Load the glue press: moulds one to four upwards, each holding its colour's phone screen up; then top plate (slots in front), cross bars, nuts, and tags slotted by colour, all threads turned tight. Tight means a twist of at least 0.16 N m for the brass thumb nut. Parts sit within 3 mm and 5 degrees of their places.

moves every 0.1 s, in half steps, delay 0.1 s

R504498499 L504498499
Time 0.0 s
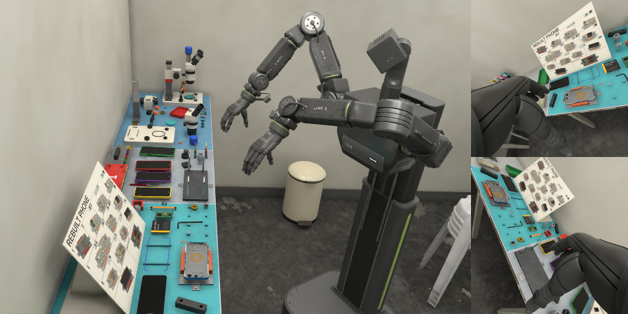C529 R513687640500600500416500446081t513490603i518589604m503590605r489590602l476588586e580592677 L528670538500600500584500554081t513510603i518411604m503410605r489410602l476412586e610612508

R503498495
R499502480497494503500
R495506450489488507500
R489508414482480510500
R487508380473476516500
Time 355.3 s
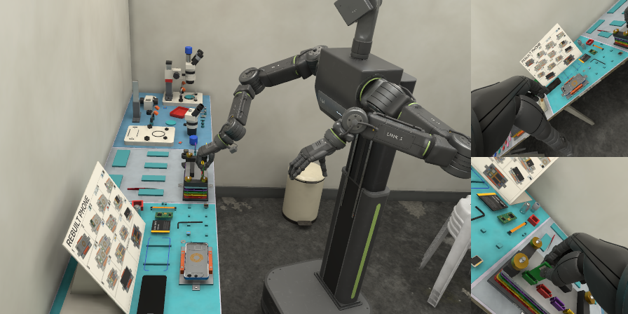C529 R483726622490599502402490484000t513535604i519545605m505544605r491536547l482535543e528657694 L562661514500600500600500509081t513510603i518411604m503410605r489410602l476412586e657630498

R500512502
R502512502
R502512502
R500514502t501532481i497483492m498481488
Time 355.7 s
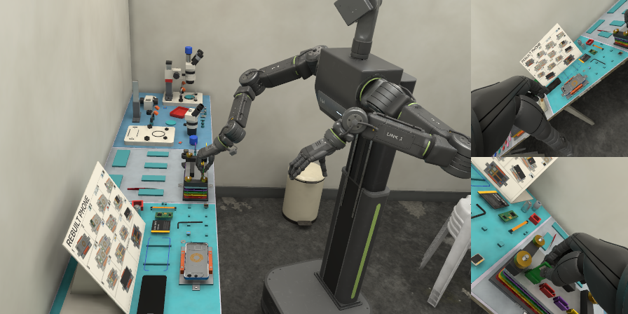C529 R483728622490599502402490484000t513535604i519545605m505544605r491536547l482535543e529658694 L562661514500600500600500509081t513510603i518411604m503410605r489410602l476412586e657630498

R500514502e499500494
hold
hold
hold
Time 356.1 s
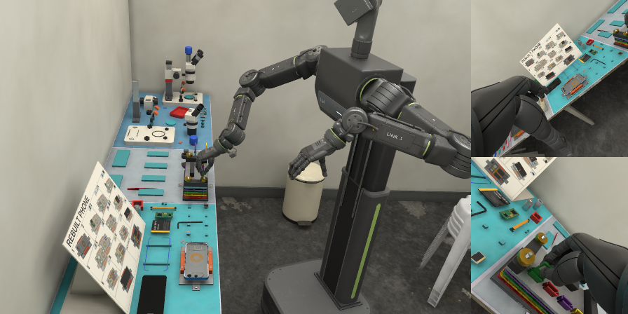C529 R483731622490599502402490484000t513535604i520545605m505544606r491536547l482535543e529659693 L562661514500600500600500509081t513510603i518411604m503410605r489410602l476412586e657630498

hold
Rt500517492i498492496m499490494
Rt500501500i500499500m500499500
Rt500499500i500501500m500501500
Rt500499500i500502500m500502500
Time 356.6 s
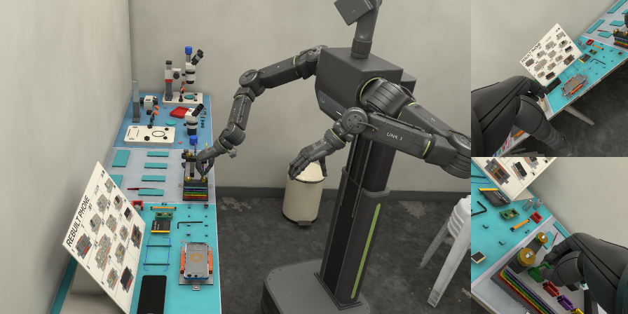C529 R483731622490599501402490484000t513533604i520546606m505545606r491536547l482535543e529658693 L562661514500600500600500509081t513510603i518411604m503410605r489410602l476412586e657630498

Rt500499499m500502499
Rt500498500i500503500m500502500
Rt499492500i500508500m500508500r500498502l500499503
Ri500507500r500497503l500499502
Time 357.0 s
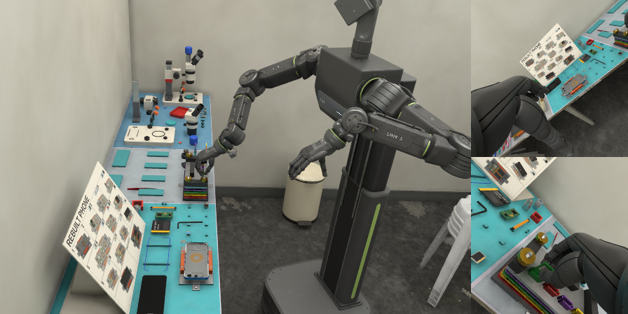C529 R483731622490599502402490484004t513531604i520548605m505547606r491536547l482535543e529658693 L562661514500600500600500509081t513510603i518411604m503410605r489410602l476412586e657630498

Ri500504500r500499505l501498504
Rt500498500r500500504l500499502
Rr500500503l501498503
Rr500499502l501499502
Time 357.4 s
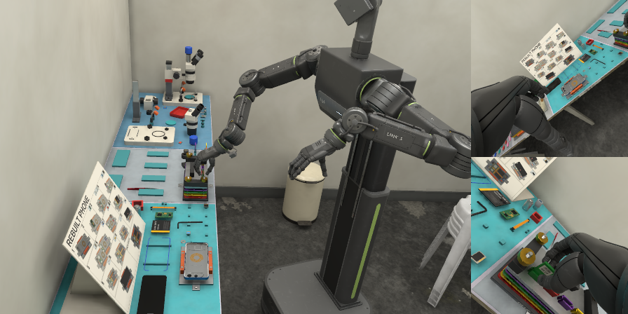C529 R483731622490599501402490484018t513524604i520555605m505555606r491534552l482533547e529658693 L562661514500600500600500509081t513510603i518411604m503410605r489410602l476412586e657630498

R503484503r500500502l501499502
R501456506
R497440531r500500501l500500501
R489446576500502498500r500500501
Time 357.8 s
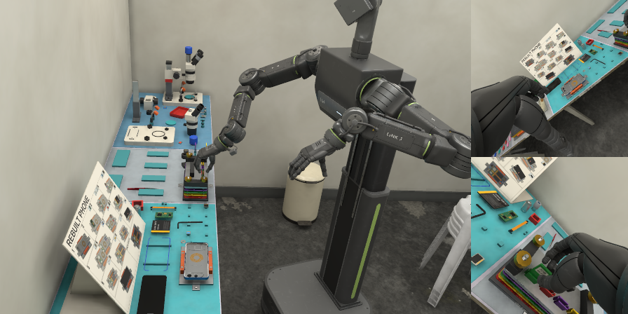C529 R483726622489599501402490484018t513524604i520555605m505555606r491534554l482532549e528657694 L562661514500600500600500509081t513510603i518411604m503410605r489410602l476412586e657630498

R482466619e525450593
R475484643497502497500l500501501e535446599
R475494651497502497500
R475500653499502496500
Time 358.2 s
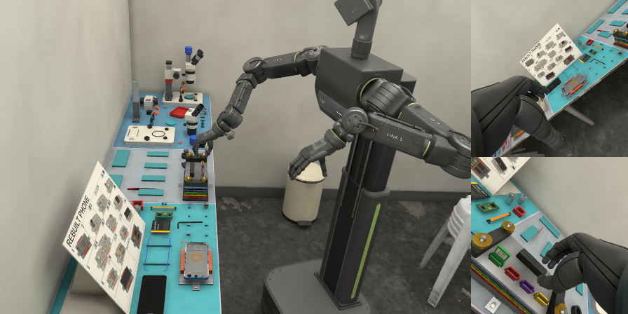C529 R479721643491600501401491485018t513524604i520555605m505555606r492534555l482533550e532649708 L562661515500600500600500509081t513510603i518411604m503410605r489410602l476412586e657630498

R475500653499504496500
R475498653
R475498651499504496500
R475498651
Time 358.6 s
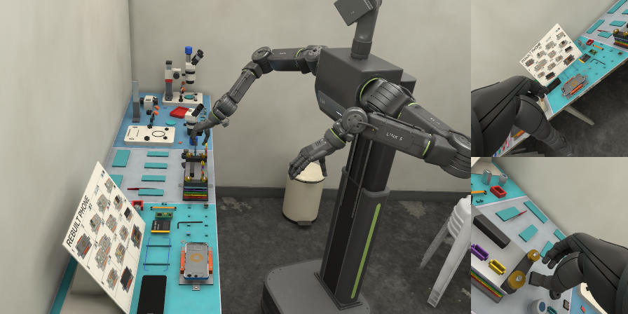C529 R476721666493600500401493487018t513524604i520555605m505555606r492534555l482533550e541641722 L562660515500600500600500509081t513510603i518411604m503410605r489410602l476412586e657630498

R475500651499502496500
R475502651500504498500
R478524640500504498500e513486511
R482556621e492510492
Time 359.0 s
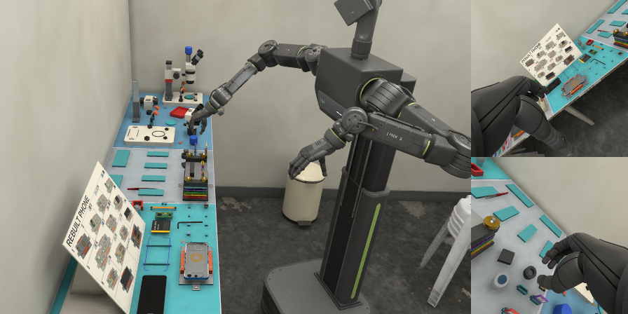C529 R471721693495600499401495489018t513524604i520555605m505555606r492534555l482533550e548635730 L562660515500600500600500509081t513510603i518411604m503410605r489410602l476412586e657630498

R487578587502502498500
R491582549
R496566519
R501538504
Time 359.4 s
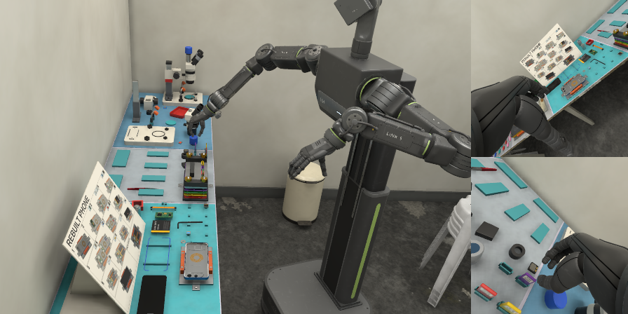C529 R468733711497600499401497490018t513524604i520555605m505555606r492534555l482533550e546638727 L562660515500600500600500509081t513510603i518411604m503410605r489410602l476412586e657629498

hold
hold
hold
hold
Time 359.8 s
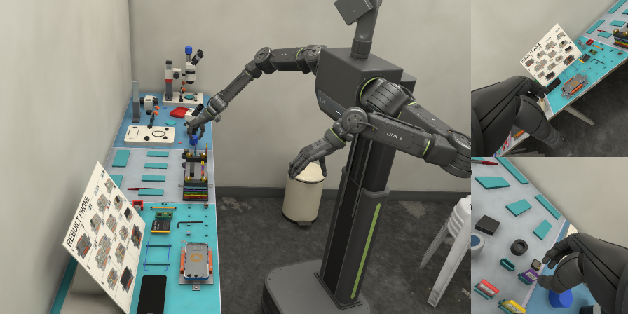C529 R468737712497600500401497490018t513524604i520555605m505555606r492534555l482533550e545642725 L562660515500600500600500509081t513510603i518411604m503410605r489410602l476412586e657630498

hold
hold
R502498498
hold
hold
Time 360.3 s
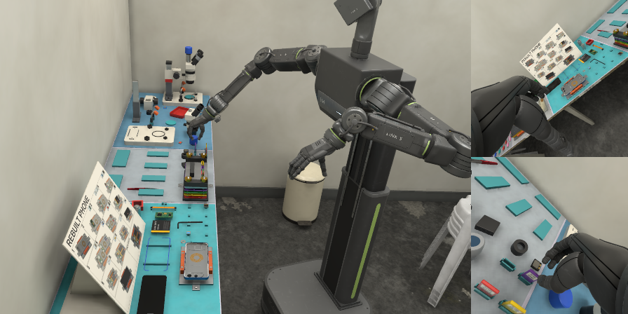C529 R468738711497600500401497490018t513524604i520555605m505555606r492534555l482533550e545642725 L562660515500600500600500509081t513510603i518411604m503410605r489410602l476412586e657629498

hold
R503514497500502500500
R503530497498506500500
R503540497
R502540500500506502500
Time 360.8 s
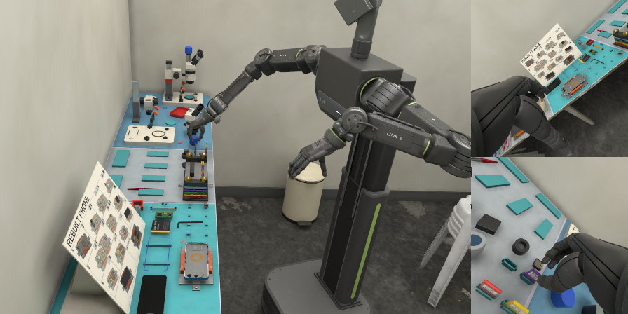C529 R468739711497600500400497491018t513524604i520555605m505555606r492534555l482533550e544644724 L562660515500600500600500509081t513510603i518411604m503410605r489410602l476412586e657629498

R502534500
R502528500
R504516499500500500500
R502506502
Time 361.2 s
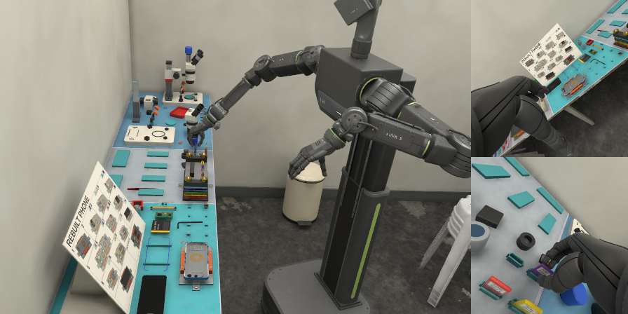C529 R469747711496600500400496494018t513524604i520555605m505555606r492534555l482533550e544650721 L562660515500600500600500509081t513510603i518411604m503410605r489410602l476412586e657629498

hold
hold
hold
Rt500504500i500495500m500494499
hold
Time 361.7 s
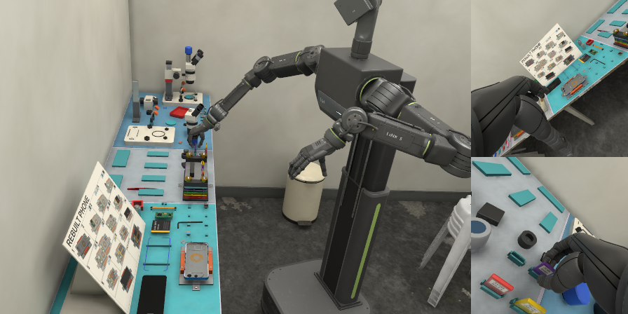C529 R469748711496600500400496494018t513524604i520554605m505555606r492534555l482533550e544651721 L562660515500600500600500509081t513510603i518411604m503410605r489410602l476412586e657630498

Rt500504500i500494500m500494500
Rt500504500i500494500m500495500
Rt500504500i500494500m500495500
Rt500504500i500494500m500494500
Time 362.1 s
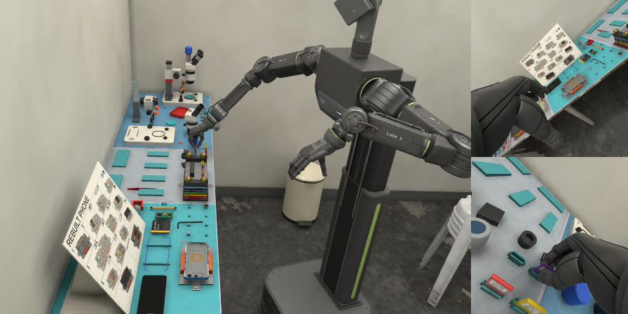C529 R469748711496600500400496494005t513529604i520547606m505547605r492534555l482533550e544651721 L562660515500600500600500509081t513510603i518411604m503410605r489410602l476412586e657629498

Rt500504500m500499500
Rt500501500m500498499
Rt501514494i498491496m499492495r500500499l500500499
Rt503527486i496485492m498486491r500500497l500500498
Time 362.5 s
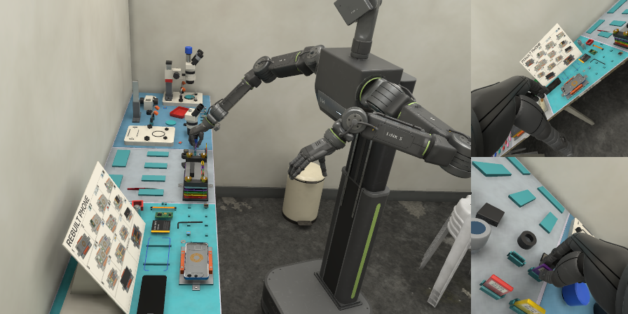C529 R468747711496600500400496494002t513531605i521545606m506545606r492534555l482533550e544651721 L562660515500600500600500509081t513510603i518411604m503410605r489410602l476412586e657629498

Rt505534479i494481489m498482489l501500498
Rl501500498
Ri497481490r500500498l501500498
Ri495481490r500500498
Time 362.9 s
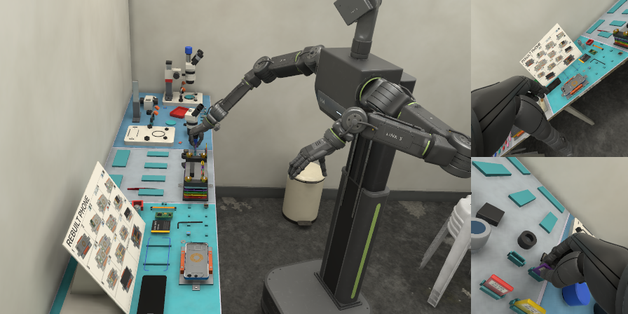C529 R468748711496600500400496494000t512533604i520544605m505544605r492534553l482533548e544651720 L562660515500600500600500509081t513510603i518411604m503410605r489410602l476412586e657630498

R502484500r500500498l500500498
R502456500
R503420495t505532481r500500498l500500498
R506388488
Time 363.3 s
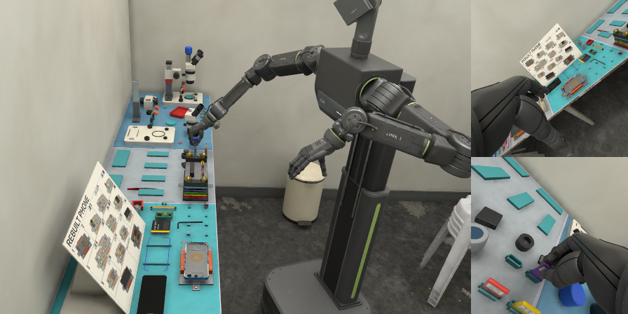C529 R468743711496600500400496494000t512534603i520544605m505544605r492533550l482533546e545649722 L562660515500600500600500509081t513510603i518411604m503410605r489410602l476412586e657630498

R511374467
R515376441r500501499l500501499
R520398409
R523426382
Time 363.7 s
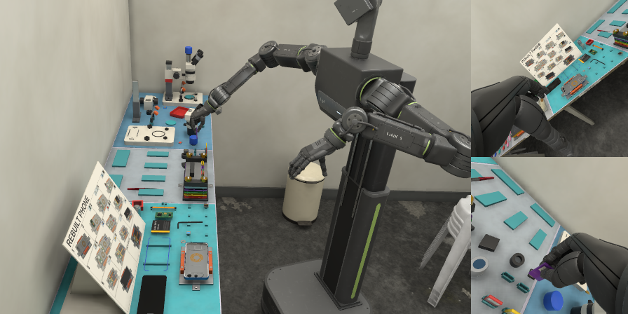C529 R469725706496600500400496494000t512534603i520544605m505544605r492534549l482533544e549636730 L562660515500600500600500509081t513510603i518411604m503410605r489410602l476412586e657629498

R525456365e480502486
R525478357m498482488r500501499l500501499e465518471
R525492355e456528461
R527498355e452538451
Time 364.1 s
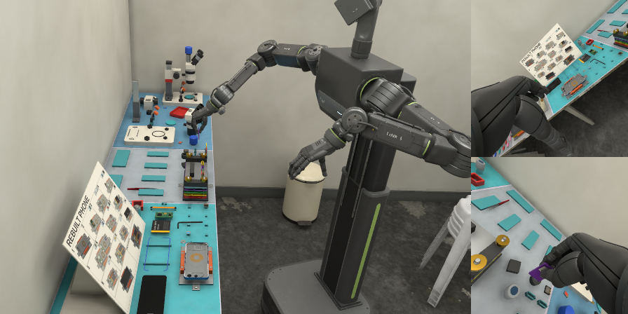C529 R473715680496600500400496494000t512534603i520544605m505544605r492535548l482535543e547635729 L562661515500600500600500509081t513510603i518411604m503410605r489410602l476412586e657629498

R527498355498498500500e448540442
R529498356r499501499
R526510369
R520530391
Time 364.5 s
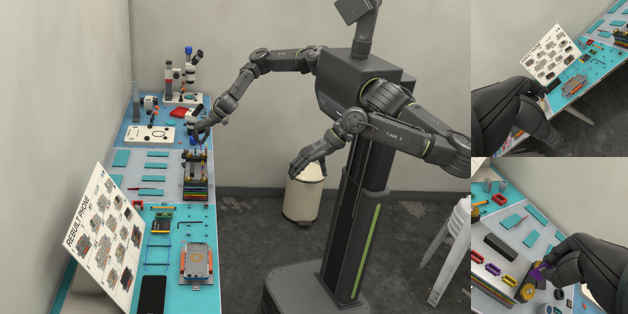C529 R478715655496600500400496493000t512534603i520544605m506544605r491536547l482535543e538641719 L562661515500600500600500509081t513510603i518411604m503410605r489410602l476412586e657630498

R516544425
R510546461
R506534488
hold
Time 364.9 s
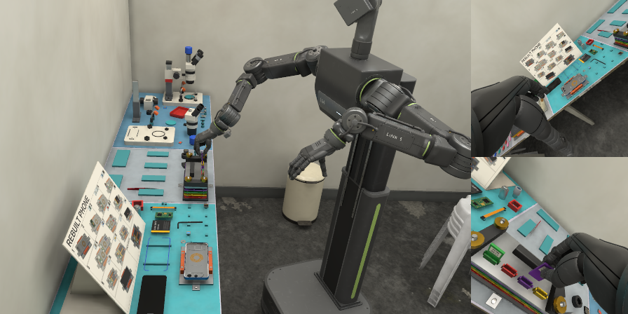C529 R480722642496600500400496493000t512534603i520544605m506544605r491536547l482535543e533650709 L562661514500600500600500509081t513510603i518411604m503410605r489410602l476412586e657630498

hold
hold
hold
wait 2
R501498504
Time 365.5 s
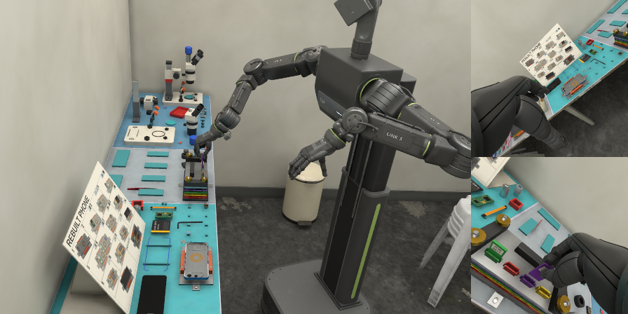C529 R480724642496600499400496493000t512534603i520544605m506544605r491536547l482535543e533651708 L562661514500600500600500509081t513510603i518411604m503410605r489410602l476412586e657630498

hold
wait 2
R502500502
R506502501503502505500
R510504500504504509500
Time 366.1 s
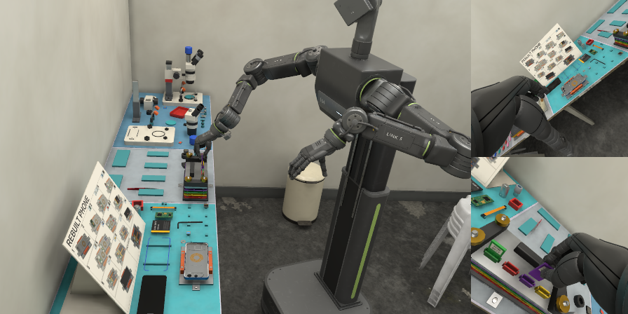C529 R480723642496600499400496493000t512534603i520544605m506544605r491536547l482535543e533651709 L562661515500600500600500509081t513510603i518411604m503410605r489410602l476412586e657630498

R512506499503504512500
R510506500503504512500
R506510501
R504512501
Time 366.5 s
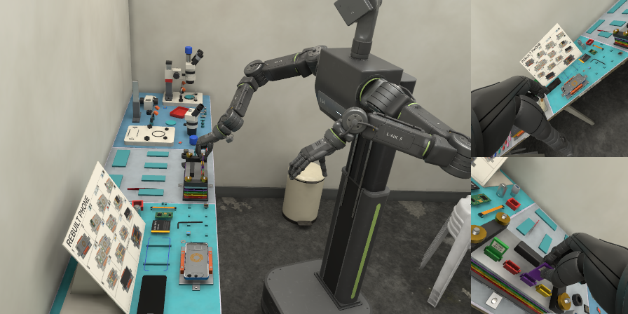C529 R481725642490600502401490495000t512534603i520544605m506544605r491536547l481535543e534653708 L562661515500600500600500509081t513510603i518411604m503410605r489410602l476412586e657630498

R502514502
R502512502t506531481e496500493
R502512502
R500510502
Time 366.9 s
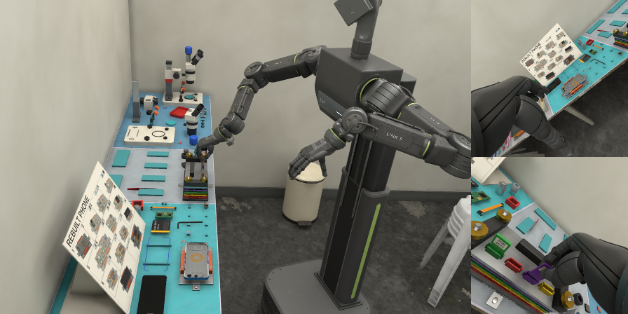C529 R481727642489599502401489496000t513534603i520544605m506544605r491536547l482535543e534654707 L562661515500600500600500509081t513510603i518411604m503410605r489410602l476412586e657630498

R500512502
R500512502
R502512502
R502512502
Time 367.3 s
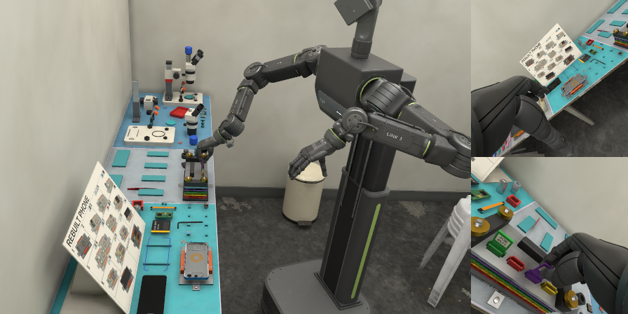C529 R481729642489599502401489496000t513534603i520544605m506544605r491536547l482535543e534654706 L562661515500600500600500509081t513510603i518411604m503410605r489410602l476412586e657629498

hold
hold
hold
Rt504525488i496485493m498486492
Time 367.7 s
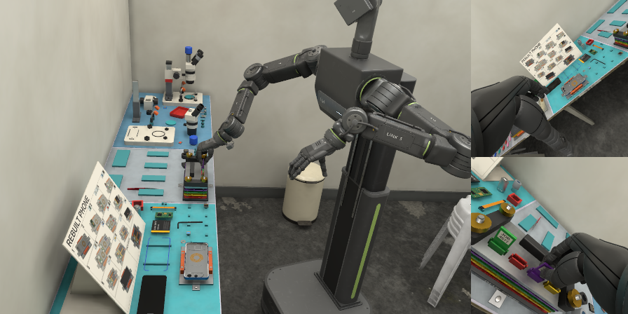C529 R481731642489599502401489496000t513534603i520544605m506544605r491536547l482535543e534655706 L562661515500600500600500509081t513510603i518411604m503410605r489410602l476412586e657629498

Rt501509497i499495498m499495498
Rt500499500i501500500m500501500
Rt500499500i501501500m500501500
Rt500499500i500502500m500502500
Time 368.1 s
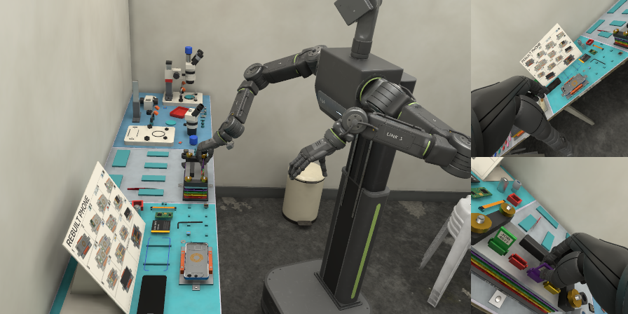C529 R481731642489599502401489496000t513532604i521545606m506545606r491536547l482535543e534655706 L562661515500600500600500509081t513510603i518411604m503410605r489410602l476412586e657629498

Rt500499499i500502499m500502499
Rt500495500i500507500m500506500r500499501l500500501
Rt500491500i499509500m500508500l500500502
Rt500494501i499507500r500499505l500499503
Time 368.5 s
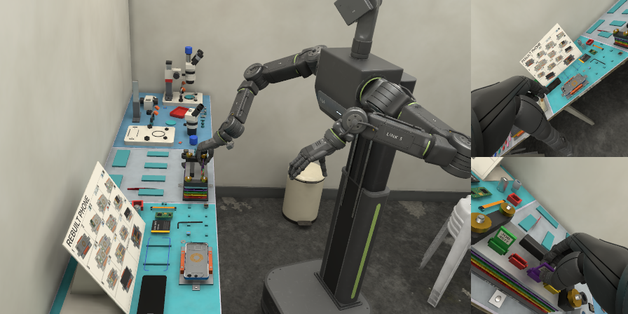C529 R481731642489599502401489496006t513530604i521548605m506548605r491536547l481535543e534655706 L562661515500600500600500509081t513510603i518411604m503410605r489410602l476412586e657629498

Rl501498505
hold
Rr501499503l500500502
R500494502r501499503l500500501
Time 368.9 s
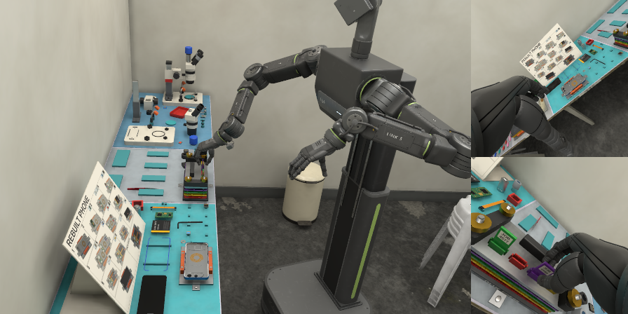C529 R481731642489599502401489496019t513524604i520555605m506555605r491534552l482533548e534655706 L562661515500600500600500509081t513510603i518411604m503410605r489410602l476412586e657629498

R500474502l500500501
R500452510r500500502l501499502
R501454551500498498500
R503470596499496496500
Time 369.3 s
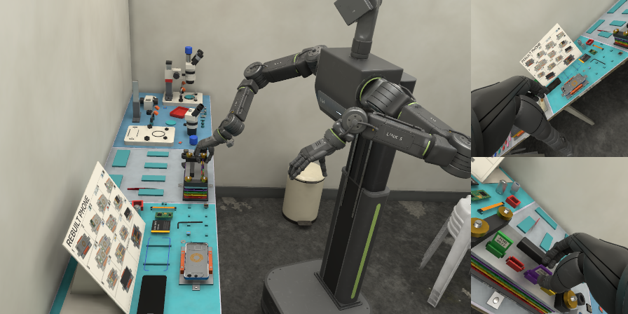C529 R481727642489599502401489496019t513524605i520555605m506555606r492533555l482533549e534653707 L562661514500600500600500509081t513510603i518411604m503410605r489410602l476412586e657629498

R502486629499496494500
R503494641499496494500
R502498643499494494500
R501500641499494494500
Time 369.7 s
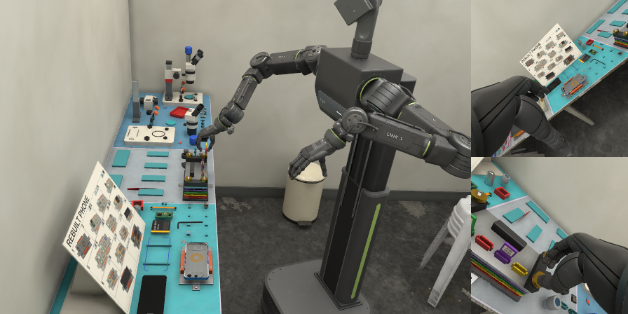C529 R482723662491600501401492493019t513524605i520555605m506555606r492533556l482533550e541645721 L562660515500600500600500509081t513510603i518411604m503410605r489410602l476412586e657630498

R503502641499494494500
R503508639499494496500
R503532624499496496500
R503560602499496496500
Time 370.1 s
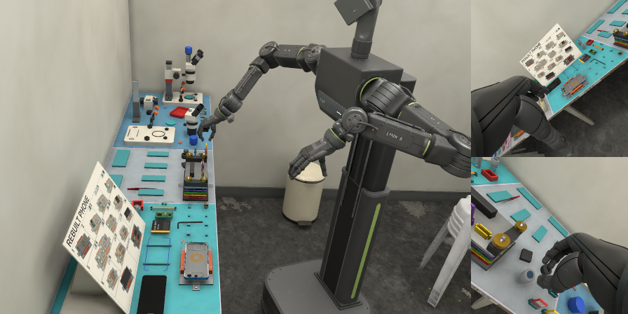C529 R482724683495600500401495490019t513524605i520555605m506555606r492533556l482533550e551636731 L562660515500600500600500509081t513510603i518411604m503410605r489410602l476412586e657629498

R502572565
R501566531e484530483
R502542508
hold
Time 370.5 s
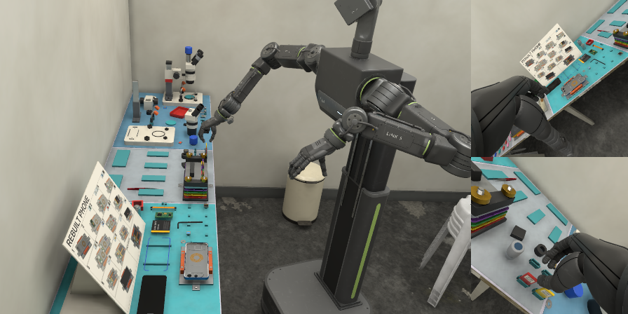C529 R482734700497600499401497488019t513524605i520555605m506555606r492533556l482533550e551638731 L562660515500600500600500509081t513510603i518411604m503410605r489410602l476412586e657629498

hold
hold
hold
hold
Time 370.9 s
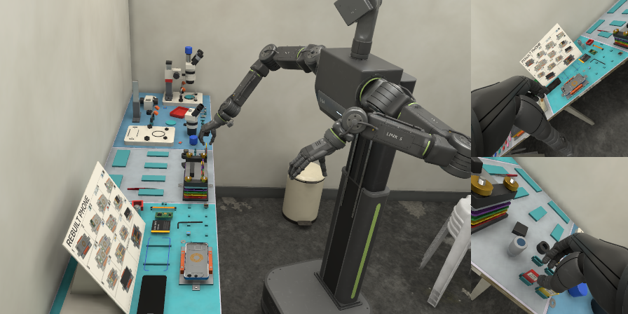C529 R482737700497600500401497488019t513524605i520555605m506555606r492533556l482533550e550639730 L562660515500600500600500509081t513510603i518411604m503410605r489410602l476412586e657630498

hold
R502500500
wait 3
R502516500500506500500
R502530500500510500500
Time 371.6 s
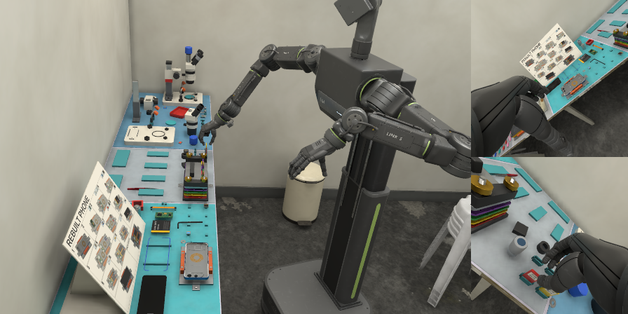C529 R482738700497600500401497488019t513524605i520555605m506555606r492533556l482533550e550639730 L562660515500600500600500509081t513510603i518411604m503410605r489410602l476412586e657630498

R502540500500510500500
R502538500500508500500
R502532502
R502526500
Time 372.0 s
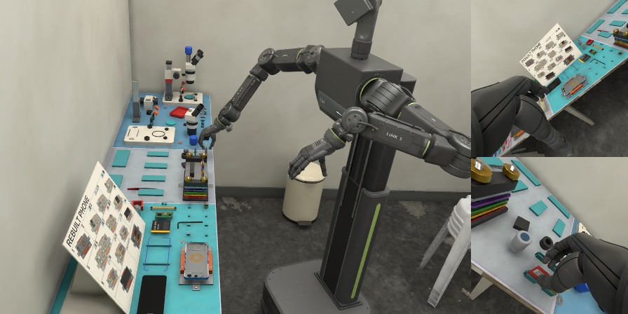C529 R482743700497600500400497493019t513524605i520555605m506555606r492533556l482533550e549644728 L562660515500600500600500509081t513510603i518411604m503410605r489410602l476412586e657630498

R502518500
hold
hold
hold
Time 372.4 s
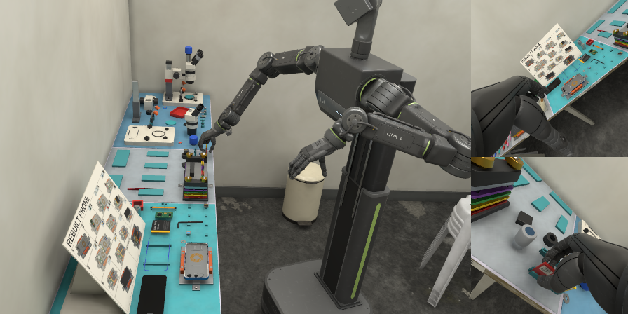C529 R482748700497600500400497494019t513524605i520555605m506555606r492533556l482533550e549647726 L562660515500600500600500509081t513510603i518411604m503410605r489410602l476412586e657630498

Rt500503500i500497500m500497500
Rt500505500i500495500m500494500
R502498502t500505500i500495500
Rt500505500i500495500m500494500
Rt500505500i500495500m500494500
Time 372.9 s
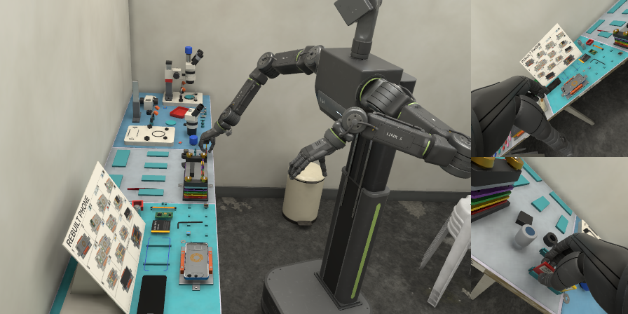C529 R482748700497600500400497494010t513528605i520551605m506550606r492533556l482533550e549647726 L562660515500600500600500509081t513510603i518411604m503410605r489410602l476412586e657630498

Rt500505500i500495500m500494500
Rt500505500i500494500m500497500
Rt500506498i499496499m499495498
Rt502520491i498491495m498489493r500500498l500500498
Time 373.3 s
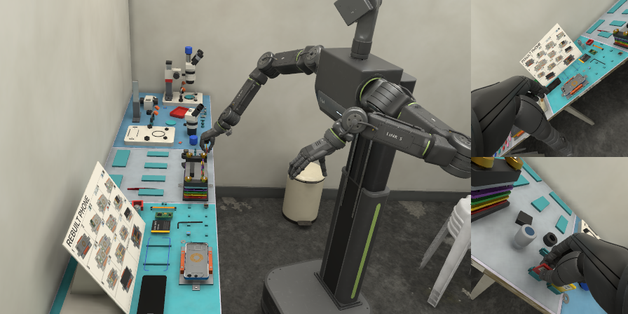C529 R482748700497600500400497494002t513532605i520546606m506546607r492533556l482533550e549647726 L562660515500600500600500509081t513510603i518411604m503410605r489410602l476412586e657630498

Rt504532481i496485491m498483489
Rt506534478i496483490m499481487r500500497l501500498
Rt506533479i496484491m500482488l501500498
R502494500r500500498
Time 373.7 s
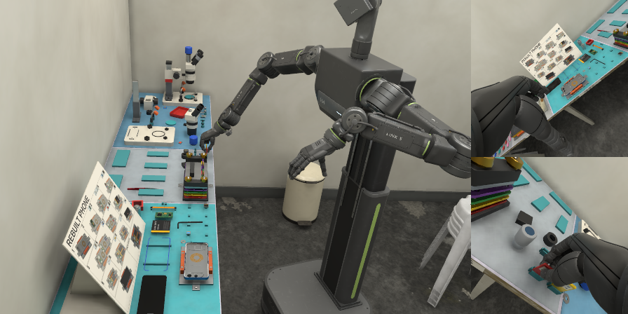C529 R482748700497600500400497494000t512534604i520545605m505545605r492533554l482533549e549647726 L562660515500600500600500509081t513510603i518411604m503410605r489410602l476412586e657630498

R502470500t505532480i496483491r500500498l500500498
R502438500r500500498l500500498
R503400493
R502376481r500500498l500500498
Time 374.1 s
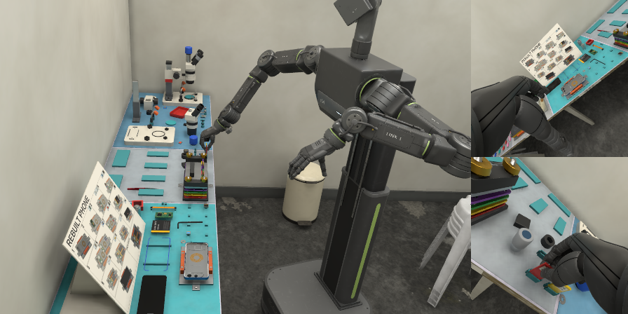C529 R482743700497600500400497494000t512534604i520545605m505545605r492533551l483533546e549644728 L562660515500600500600500509081t513510603i518411604m503410605r489410602l476412586e657630498

R500368455
R500378428
R501404395r499501499l500501499
R500432373
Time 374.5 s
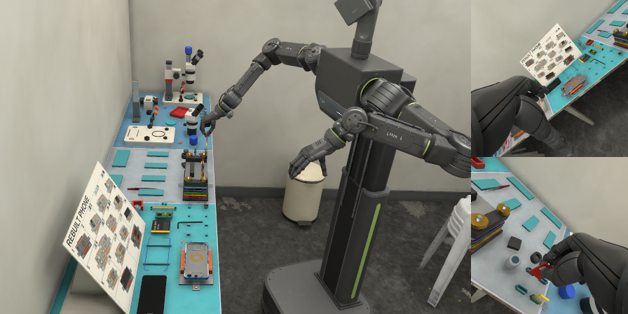C529 R482722694496600500400496494000t513534604i521544605m505545605r492533549l482533544e553632733 L562660515500600500600500509081t513510603i518411604m503410605r489410602l476412586e657630498

R499462359500498500500e445528457
R498482353r500501499l500501499
R499494351
R499498351
